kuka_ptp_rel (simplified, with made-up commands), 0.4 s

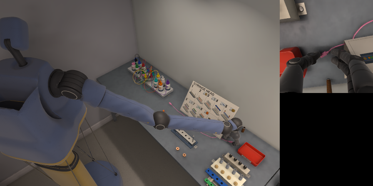R joints 13 49 73 32 -26 -74 -93, 329 -1193 28, 14 -8 -99, 77 64 5, 32, tips 0 -30 179, 15 23 178, -15 26 178. Torso joints 928. Base. Camera -585 -845 1402, 67 24 -70, 23 -97 -10

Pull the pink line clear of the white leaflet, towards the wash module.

PTP_REL {A1 0.02, A2 -0.08, A3 -0.18, A4 0.22, A5 -0.16, A6 -0.37, A7 0.12}
GRIP(25.5)
SET_thumb({thumb_x 0.0, thumb_y 5.4, thumb_z -2.1})
SET_middle({middle_x 0.0, middle_y -3.3, middle_z -0.1})
